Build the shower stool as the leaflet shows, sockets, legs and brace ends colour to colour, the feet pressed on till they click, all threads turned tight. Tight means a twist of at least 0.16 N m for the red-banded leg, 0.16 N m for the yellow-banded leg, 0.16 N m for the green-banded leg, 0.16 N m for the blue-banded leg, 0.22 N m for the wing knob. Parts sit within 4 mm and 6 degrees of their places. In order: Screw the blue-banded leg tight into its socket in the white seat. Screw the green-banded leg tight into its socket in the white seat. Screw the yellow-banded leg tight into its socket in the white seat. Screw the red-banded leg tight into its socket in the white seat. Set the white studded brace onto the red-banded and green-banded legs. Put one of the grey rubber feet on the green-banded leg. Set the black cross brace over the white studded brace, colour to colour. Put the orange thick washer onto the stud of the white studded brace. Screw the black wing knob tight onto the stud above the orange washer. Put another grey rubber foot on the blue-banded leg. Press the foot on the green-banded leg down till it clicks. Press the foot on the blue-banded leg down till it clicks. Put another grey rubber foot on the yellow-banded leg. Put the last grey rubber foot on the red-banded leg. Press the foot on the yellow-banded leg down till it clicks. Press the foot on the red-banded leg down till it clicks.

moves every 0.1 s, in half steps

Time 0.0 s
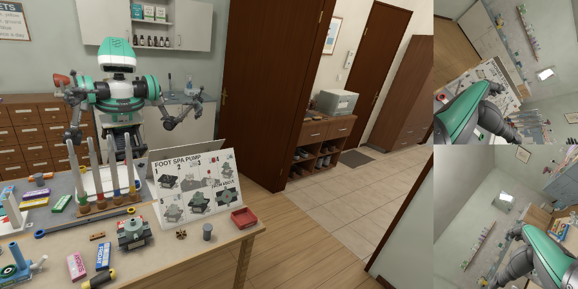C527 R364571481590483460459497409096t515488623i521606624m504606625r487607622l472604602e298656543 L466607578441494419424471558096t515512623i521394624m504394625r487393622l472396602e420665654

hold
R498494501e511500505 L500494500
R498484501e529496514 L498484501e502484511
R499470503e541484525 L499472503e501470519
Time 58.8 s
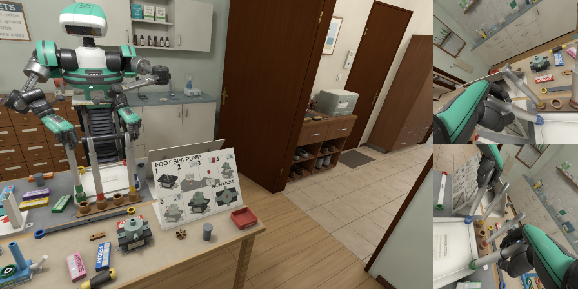C527 R355619451499600501595501468019t513527624i524561626m507563625r491540558l479540553e270594504 L409618483501600501421500562020t517471624i524436625m506436626r490460557l479460552e423561573

R501500502499600498500 L501500502501604502500t500471489r499499499l500499499e548494571
R501498502499600498500t506528489r499501498l500501499e514530524 L501500502499604503500
R501498502500600500500 L501500502498600501500
R501498502500598500500 L501500502498598501500r500498499l500499499e518494534
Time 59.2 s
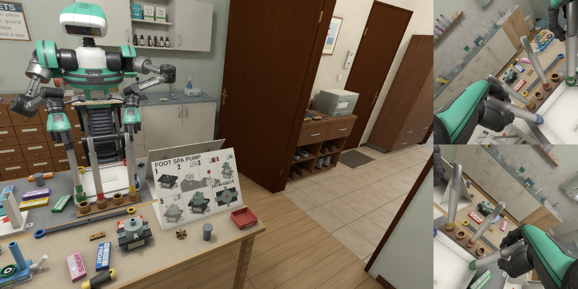C527 R355620451500600501551500414019t514528624i524561626m507563625r490541556l478541552e271600509 L409618483501600501482500598020t517471624i523436625m506436626r490459557l478459551e431560586

R501498502498592501500r500502499l500501499 L503500501499594503500
R501498502498586501500 L502500499499588503500
R501498502501586502500 L502500499499586503500
R501498502501586502500 L502500499501588502500
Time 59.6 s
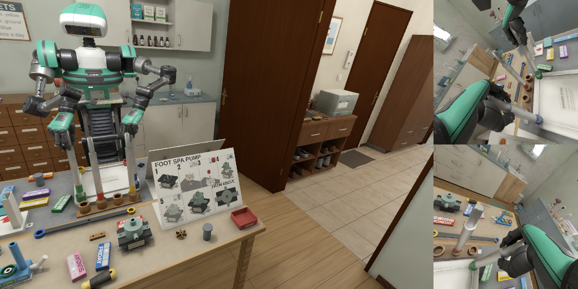C527 R355620451500600500491500400019t514528624i524561626m507563625r490543556l478542551e283601512 L409618483500600500543499590019t518471624i523436625m506437625r490457556l478458551e431561586

R501498502501584502500 L502500499500586500500
R502498503501574502500 L500500500498578501500t497472489e468512449
R502498503501566502500t509528490 L498500501498568501500
R501498502501560502500 L498500501500562500500t492472489i499516495
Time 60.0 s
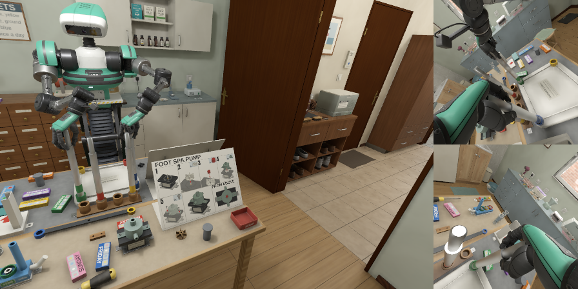C527 R355620451500600500444500417019t508528623i524559625m507564626r490543556l478542551e297597513 L410618482500600500582500557018t523470624i523435625m506439625r490457556l478458551e425564577

R501496502500554500500t514528490m498484493e569478523 L498500501502554499500
R501498502500534500500 L499500503502534499500t489472489m500511495
R501498504501512502500t517529489 L499500503500512500500
R499496503501490502500 L499500503500492500500t487473489
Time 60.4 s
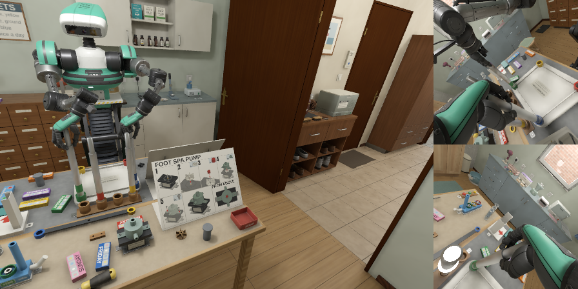C527 R355620451499600500430499429018t510528623i524559625m505564626r490543556l478542551e306594516 L410618482500600500591500541017t523469624i524436625m504439625r490457556l478458551e420565570

R501498502500480500500e480508492 L499500503500482500500t486473489
R501498502500486500500 L499500503500486500500
Rt514528490 L498500501t487473489
R502498499500500500500
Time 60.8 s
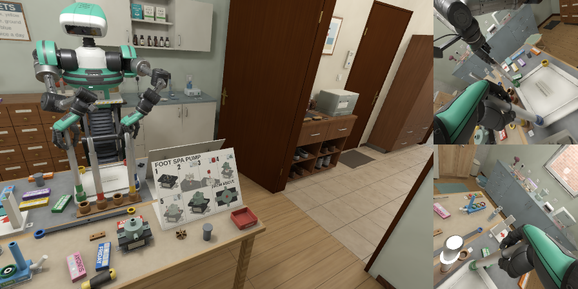C527 R355620451499600500436499423018t514528624i524559625m505564626r490543556l478542551e303596515 L409618483500600500587500549018t521469624i525436625m504438625r490457556l478458551e422565573

Lt487473488i497515495
R501498502500504500500
R500496500500520500500
R501496497499536498500e548482521
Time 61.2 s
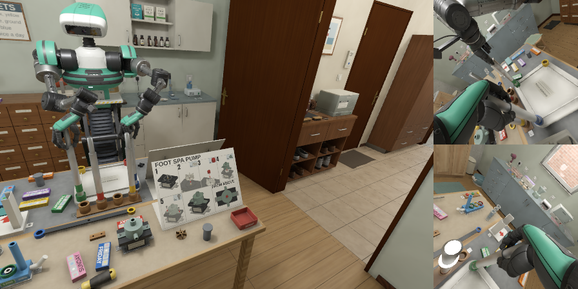C527 R355620451499600500430499429014t521531623i523557624m505563626r490543556l478542551e304595515 L409618483500600500587500549018t520469624i524436625m504438625r490457556l478458551e422565573

R502496499500540500500e561480533
R502498503500534500500t494521491i498489496m501484493e555478531
R503498505500520500500t493513495
R503498505500504500500i499489497
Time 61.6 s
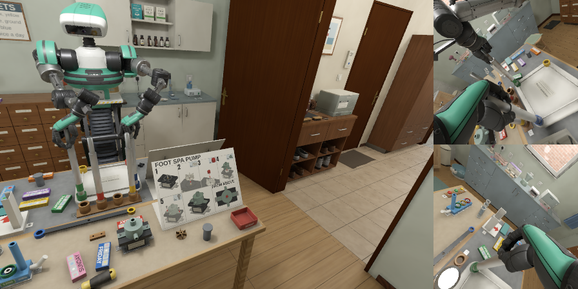C527 R355619451500600499417499444000t525545620i522554624m507560625r490543556l478542551e314591520 L410618483500600500587500549018t519470624i524437625m504438625r490457556l478458551e422565573

R502500503501488502500t494514494i498488496m499484493 L496500498500502500500
R502500503501480502500i498487495e481514493
R503500505503484501500t494515493m499484493
Ri498486495m499484493
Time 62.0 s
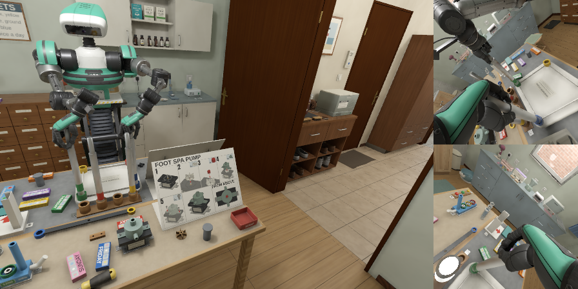C527 R355619451499600499423499436000t525545620i524553625m508559625r490543556l478542551e311594520 L410618483500600500587500549018t519471624i524437625m504438625r490457556l478458551e422565573

Rm498484493
Rt493516493i496486494m497484493
Rt495515494 Lt491480493i499509497m501508497
Rt493505498i498495497m500493496r500499502l500499501 Lt497494498i500503499m501502499
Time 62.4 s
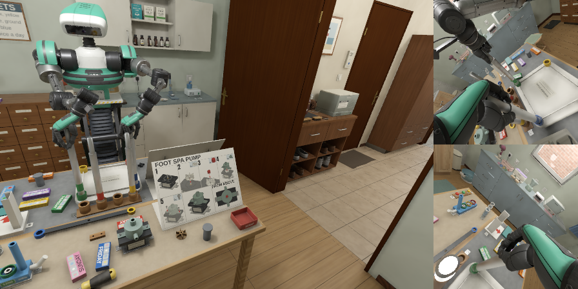C527 R355619451499600499423499436000t525545621i524553625m505558626r490543556l478542551e311594520 L410618483500600500587500549019t519471624i524437625m504438625r490457556l478458551e422565573

Rt491487503i500509500m501507499r500499504l501499503 Lt500501500i500499500m500499500
Rt490475504i500520501m501515500r500498508l501498507 L497500499t500501500i500498500m500498500
Rt489472504i500518500m500516500r501498508l501499505 Lt499500500i500497500m499498500
Rt489474502i499511500m500510500r501500506l500499502 Lt499501500i500497500m500497500
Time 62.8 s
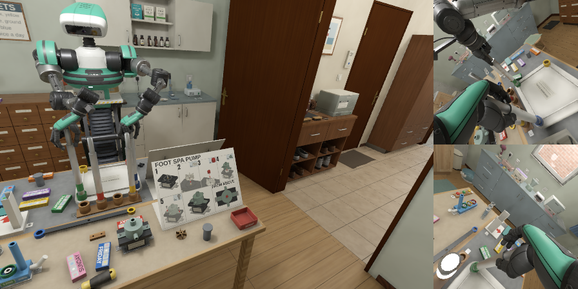C527 R355619452500600499423499436036t516522624i524572626m506574625r490540564l479540557e311594520 L409618483500600500588500548024t520474625i524435625m504436625r490457556l478458551e422565573

Rt494487500m500503500r500500505l500500502 Lt498504500i500494500m500493500r500501502l500501501
Rt500499500r500500505 Lt497508499i500492500m501491500r500501504l500501503
Rt502504500i500501500 Lt496507499i500493500m501493500r500501503l501502506
Rt502505500l500500501 Lt497503500m501496500r500501506
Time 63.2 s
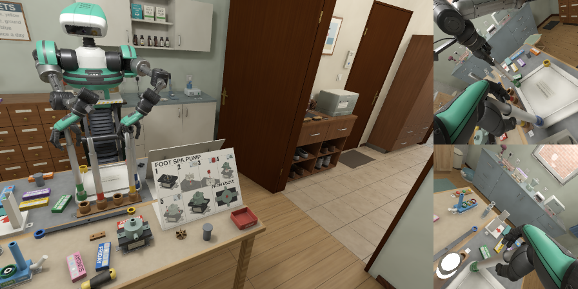C527 R355620451499600500424500436042t514517624i524574626m506575625r490540569l478540559e311594520 L409619483500600500588500548040t516482624i524426625m505427625r490459560l478460555e422565573

Lm501498500l500500502
Lr500501505l500500502
Lt500499500r500500502
Rr500500499 Lr500500502l501501502
Ll501500502
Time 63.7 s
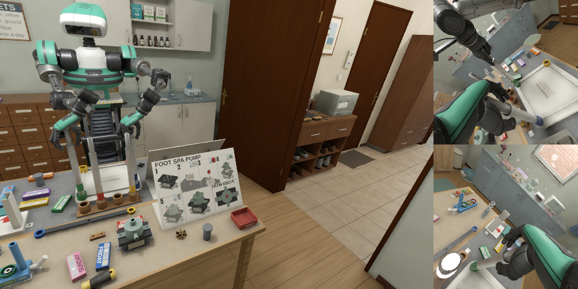C527 R355620451499600500424500436041t515519624i524574626m506575625r490540568l478540559e311593520 L409618483500600500588500548041t515481624i524426625m506425625r490460566l479461559e422565573

Rr499500498
Ll500500501
Rr500499498
hold
R500498500r500500498
R500496500
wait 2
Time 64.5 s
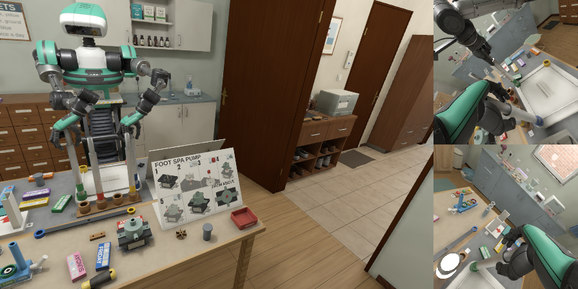C527 R355619451500600500424500436041t515519624i524574626m506575625r490540566l478540559e311594520 L409618483500600500588500548041t515481624i524426625m506425625r490460566l479461560e422565573

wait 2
R500498500500498500500r501500499
R499498503500488500500e484510494
R500498507500478500500e469518490
R497500509500472500500e461520485
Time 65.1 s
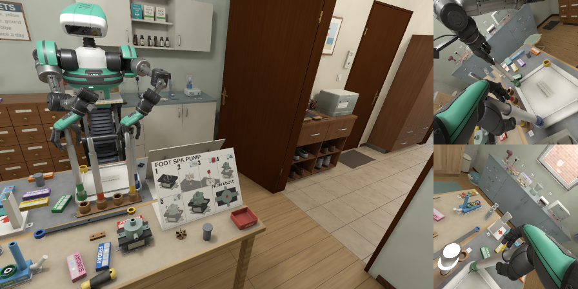C527 R355619452500600500431499428041t515519624i524574626m506575625r491540565l478540559e308596519 L409619483500600500588500548041t515481624i524426625m506425625r490460566l479461560e422565573

R497498509500472500500r500500501e459518486
R497500509501472502500e464518490
R498500508501468502500e467520498
R499498506502448499500
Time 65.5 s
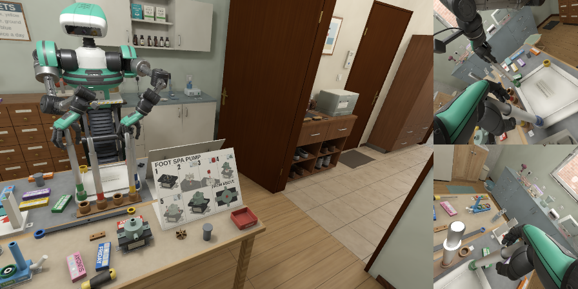C527 R355619454499600500449499414041t515519624i524574626m506575625r491540566l478540559e300599517 L409619483500600500588500548041t515481624i524426625m506425625r490460566l479461560e422565573

R498498501502434499500
R497500499500450500500
hold
hold
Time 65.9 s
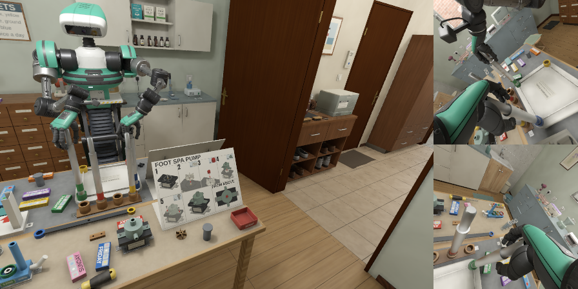C527 R354619454499600500475500403041t515519624i524574626m506575625r491540566l478540559e292603517 L409618483500600500588500548041t515481624i524426625m506425625r490460566l479461560e422565573

hold
R500500500t500502500i500497500m500497500
R497500499501500497500t500505500i500495500m500495500
Ri500495500m500495500
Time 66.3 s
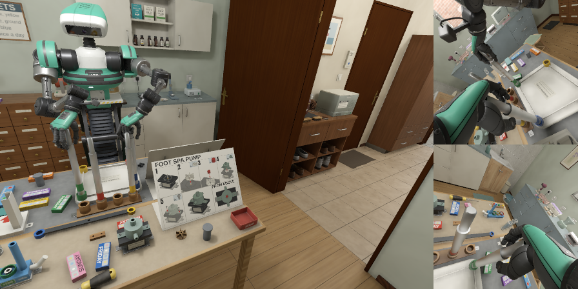C527 R354619454500600500475500403034t515522624i524571626m506571625r491540566l478540559e292604517 L410619483500600500588500548041t515481624i524426625m506425625r490460566l479461560e422565573

R498500501500500500500t500504500i500494500m500495500
Rt500504500i500494500m500495500
Rt500504500i500494500m500495500
Rt500504500i500494500m500495500
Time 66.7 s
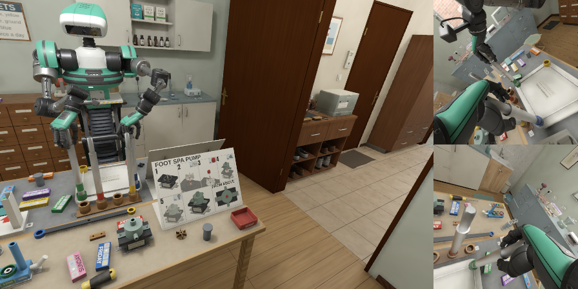C527 R354619454500600500475500403024t515526624i524565626m506565626r491540566l478540559e292604517 L409619483500600500588500548041t515481624i524426625m506425625r490460566l479461560e422565573

Rt500504500i500499500m500499500
Rt501506498i499496498m500497498
R499500503500504500500t502518494i498490496m500491496r499500497l501500498
R500500500500526500500t503529489i498484494m499485493
R500498500500550500500t503530488i498483494m499485493r500500497l501500497
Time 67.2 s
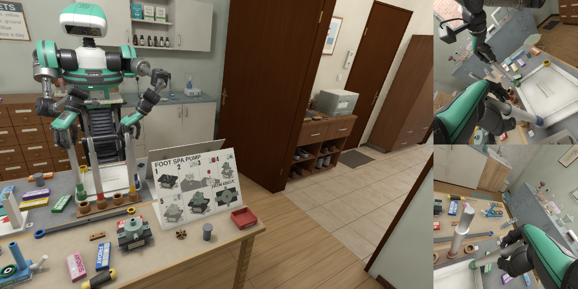C527 R354619454500600500469500405020t514529624i524563625m506564625r490540564l479540558e294603517 L409619483500600500588500548041t515481624i524426625m506425625r490460566l479461560e422565573

R500498500500562500500m499485493r500500497
R500496500500562500500t507530488m500484493l501500498
R500496500500560500500t511530488r500500497l500500498e573474530
R498496501500554500500l500500498e583474545
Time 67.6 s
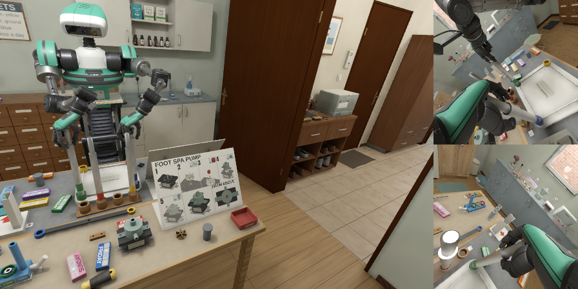C527 R354619453500600500432500427018t507530623i525559624m507565625r490540561l479540555e306598520 L409619482500600500588500548041t515481624i524426625m506425625r490460566l479461560e422565573

R501498504500534500500t516530488m499483492r500501497l500500498
hold
R498496501498492501500t519530488m498482492r500501498l500501498
R498496501500482500500e479514495
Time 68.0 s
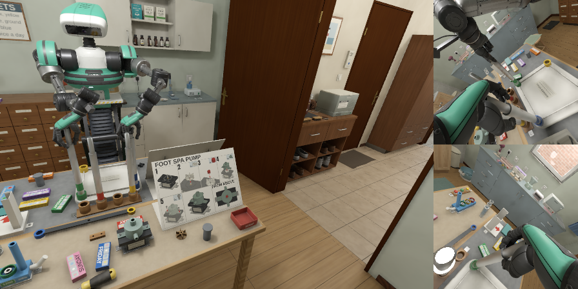C527 R354619454500600500424500435017t506530623i525559624m506565625r490541558l479540553e312596524 L409619483500600500588500548041t515481624i524426625m506425625r490460566l479461560e422565573

R500498500500486500500t520530488i496488495r500501498
R500498500500494500500
Rt520531487i496486495r499501499l500501499
hold
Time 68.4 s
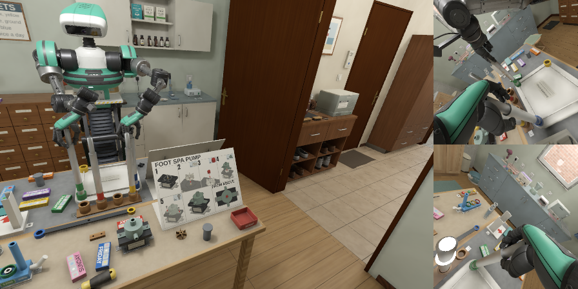C527 R354619454500600500429500430018t508530623i525560625m505564625r490542556l478541551e310598523 L409618483500600500588500548041t515481624i524426625m506425625r490460566l479461560e422565573

Rt516524492i497489496m501487495r500501500
R500498500t505508498i499496498m500496498
Rt499500500i500500499m500501500r501500500l500499501
Rt499499500i500501500m499501500r500499500
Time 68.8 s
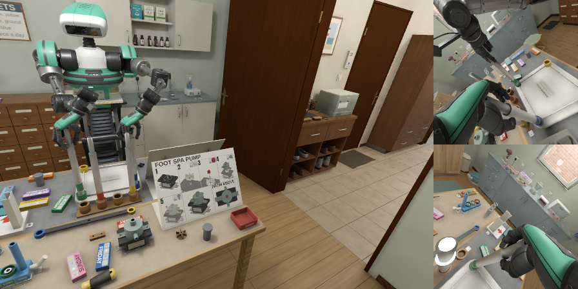C527 R354619454500600500429500430021t508528623i526562625m505566625r491542556l478541551e310598523 L409619483500600500588500548041t515481624i524426625m506425625r490460566l479461560e422565573

Rt500499500i500501500m500502500
Rt500498500i500502500m500502500
Rt502494500i499506500m500505500r500500501l501500501
Rt505491500i499511500m501509500r500498503l501498503
Rt505493501m501506500r500499506l501499505
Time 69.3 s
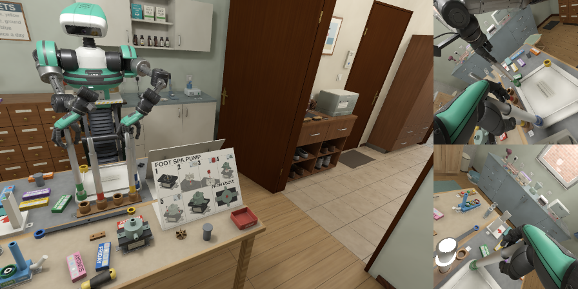C527 R354619454500600500428500430034t510522624i525569625m505572625r490541558l478540553e310598523 L409619483500600500588500548041t515481624i524426625m506425625r490460566l479461560e422565573

Rt504497501m501502500r500499504
Rt503500501i499502501l501499503
Rr500500502l500499502
Rr500500502l500500502
Rr500500502
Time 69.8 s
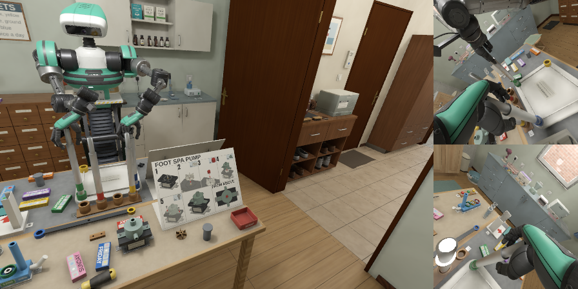C527 R354619454500600500428500430040t515519625i524575626m506574625r490540564l478539558e310598523 L409619483500600500588500548041t515481624i524426625m506425625r490460566l479461560e422565573

Rr500500502l500500501
R500496500t500498500i500501500m500502500 L500496500t500501500i500499500m500499500
R500476500t500497500i500503500m500503500r500500502e510492500 L500478500
R500452500e527484511 L500454500
R501428502e543474521 L500430500
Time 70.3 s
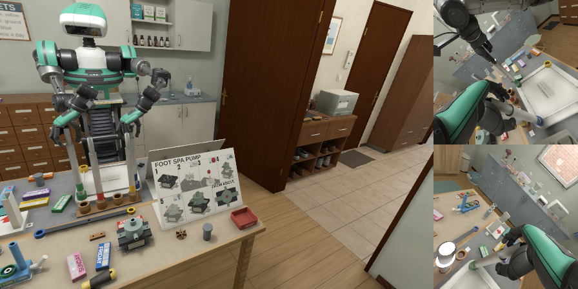C527 R354615454500600500428500430045t514517625i524577626m506577625r490540566l478539559e312596524 L409614482500600500588500548042t515482624i524425625m506424625r490460566l479461560e422563573

R501412502e553466525 L498416501
R502406503497498499500e549460520 L499410503
R505412504496494498500e538464513 L503412505499500498500
R512432504489484495500e512488504 L523424516489500491500
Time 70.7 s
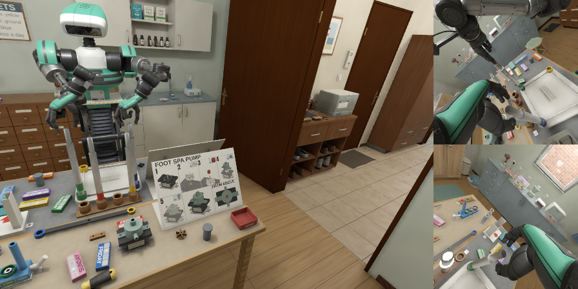C527 R355596454501600499430500429046t514517625i524577626m506577625r490540566l478539559e322589528 L410597483500600499588500548042t515482624i524425625m506424625r490460566l479461560e424555573

R519460507484474491500e485518496 L545448530479502483500
R527476508483468490500e469530487 L565472543472504480500
R533482509484464491500e463526481 L575488551471504479500
R537488509487464495500e464520479 L583506555470504477500
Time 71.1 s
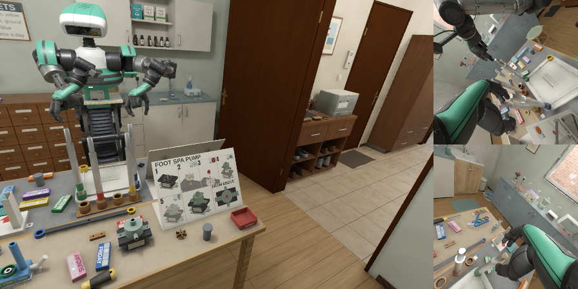C527 R361590455509599489446495416046t514517625i524578626m506577625r490540566l478539559e317593526 L422589490514597482588496547042t515482624i524425625m506424625r490460566l479461560e433554588

R540492509488462496500e464516476 L586514556470504477500
R543496510488462496500e465512473 L589522556471504479500
R544500509491462497500e464506471 L586520556473504477500
R547502509492462498500e467498469 L573514547477504480500
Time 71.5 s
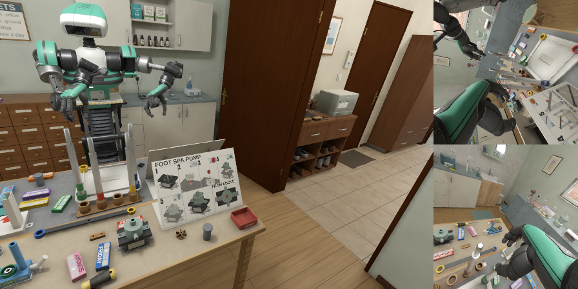C527 R370589457514598484470489405046t514517625i524578626m506577625r490540566l478539559e310595520 L440593501528588462589492546042t515482624i524425625m506424625r490460566l479461560e438557609

R550504510493460500500e469492468 L556508537482502483500
R552506509492460503500e470488467 L531506520
R553508507493460504500e475482466 L512502507498500497500
R555512506495462503500e479476466
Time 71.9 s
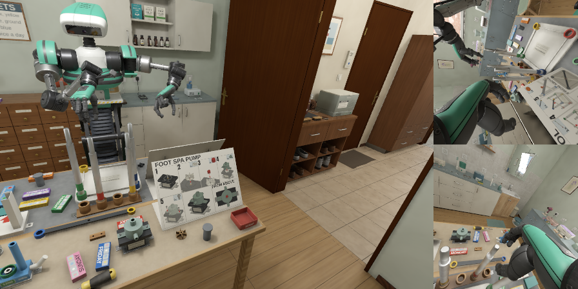C527 R379590459516597483494484402046t514517625i524578626m506577625r490540566l478539559e304593514 L448594506534582454588489545042t515482624i524425625m506424625r490460566l479461560e439557617

R555514506498462504500e482472466 L499500498500500500500
R556512508499462506500e492470474
R556512508498460508500e505474487
R556512508501462509500e517478496
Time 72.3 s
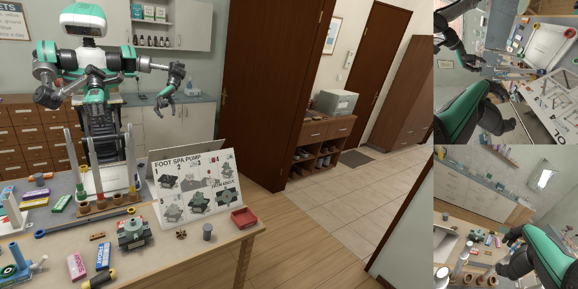C527 R392594460516598486525482405046t514517625i524578626m506577625r490540566l478539559e303587509 L448594505534582454588489545042t515482624i524425625m506424625r490460566l479461560e439557617

R556510508502462511500
R555510506503462512500
R555508506503462512500e531460499
R551508507506464513500e529444493
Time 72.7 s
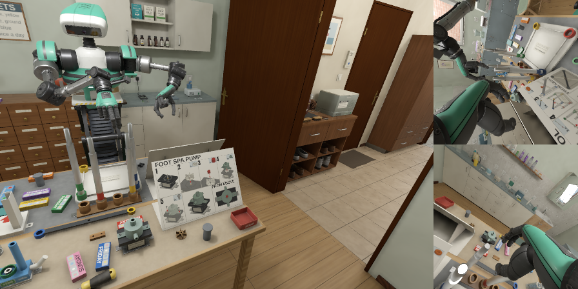C527 R402596462511599492548487413046t514517625i524578626m506577625r490540566l478539559e309581509 L448594505534582454588489545042t515482624i524425625m506424625r490460566l479461560e439557617

R548504506509466513500e532432493
R539500505509472513500e533432499
R531500503508478512500e534444508
R517498500e521466505
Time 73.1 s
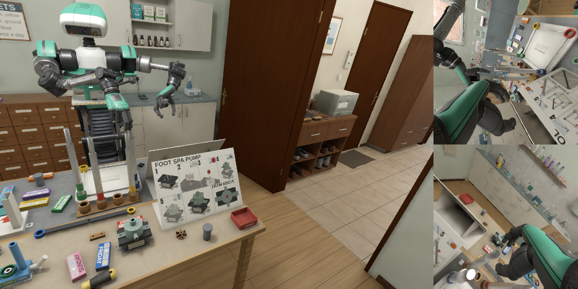C527 R410597463502600499567498426046t514517625i524578626m506577625r490540566l478539559e315568509 L448594505534582454588489545042t515482624i524425625m506424625r490460566l479461560e439557617

R507498500501496502500
hold
hold
hold
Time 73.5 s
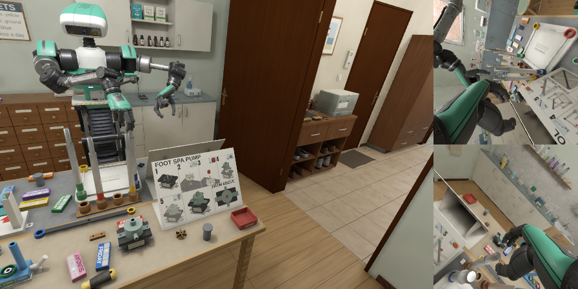C527 R412597464500600500570500428046t514517625i524578626m506577625r490540566l478539559e316566509 L448594505534582454588489545042t515482624i524425625m506424625r490460566l479461560e439557616

hold
R499514498
R496528498e487504492
R496544498e485504488
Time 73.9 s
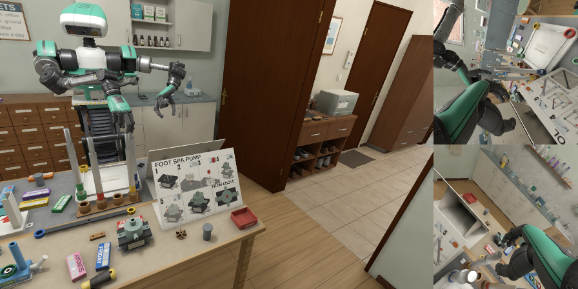C527 R412600463500600500569500428046t514517625i524578626m506577625r490540566l478539559e315567508 L448594506534582454588489545042t515482624i524425625m506424625r490460566l479461560e439557616

R499552498e486500490
R500562500e488502493
R500560500e492502496 L500498500
R497560499e493504497
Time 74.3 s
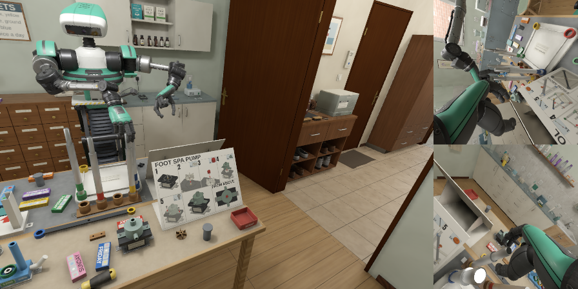C527 R411612463500600500569500428046t514517625i524578626m506577625r490540566l478539559e313567507 L448594505534582454588489545042t515482624i524425625m506424625r490460566l479461560e439557616

R498558501e496502498
R500550500e498500501
R500540500e501498502
R500520500
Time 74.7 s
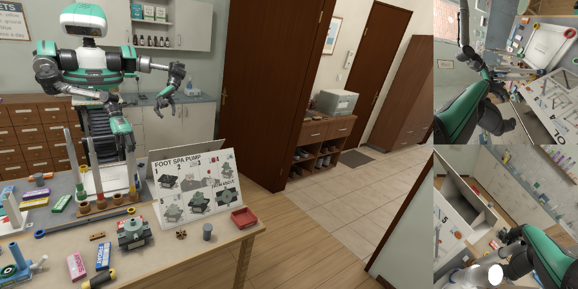C527 R411623463500600500569500428046t514517625i524578626m506577625r490540566l478539559e313567507 L448594505534582454588489545042t515482624i524425625m506424625r490460566l479461560e439557616

hold
hold
hold
R501498502t501507500i500494500m500495500 Lt500502500i500498500m500498500
R504498502
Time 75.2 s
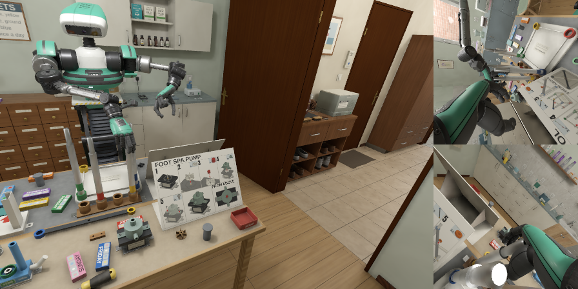C527 R411623463500600500569500428043t515518625i524576626m506576625r490540566l478539559e313567507 L448594505534582454588489545043t515482624i524424625m506424625r490460566l479461560e439557616

Rt500506500i500494500m500495500
R500500500t500505500i500493500m500495500
Rt500505500i500493500m500495500
Rt500505500i500493500m500495500
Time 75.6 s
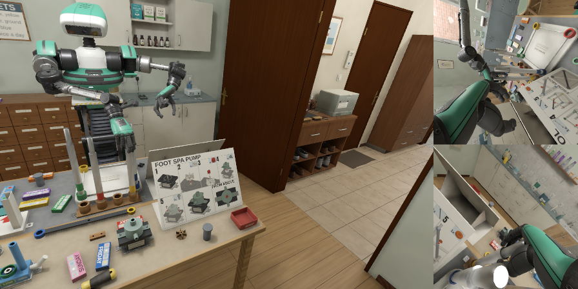C527 R412624463500600500569500428027t515526625i524567626m506569625r490540566l478539559e314567507 L448594505534582454588489545046t515483624i524423625m506422625r490460566l479461560e439557616

Rt500505500i500493500m500495500
Rt500501499i500498499m500495500
Rm500495500
Rt501509498i499494499m500498499r500501499
